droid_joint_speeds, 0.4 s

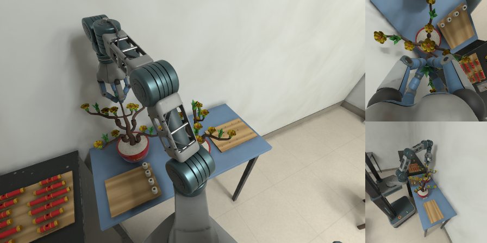R joints 43 -40 24 60 1 96 -82, 601 -130 355, 0 0 -100, 19 98 0, 8, tips 0 -12 158, 16 0 157, 0 15 158, -13 0 157. Torso joints 592. Base. Head -45 44. Camera -2 105 788, 51 -51 -69, -71 -71 0

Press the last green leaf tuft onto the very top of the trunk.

[0.02, -0.03, 0.00, 0.05, 0.01, -0.05, -0.01, 1.00, 0.003, 0.002, -0.001, 0.000, 0.000, 0.000, 0.000, -0.002, -0.001, 0.000, 0.000, 0.000, 0.000, 0.000, 0.000, 0.000, 0.00, 0.00]
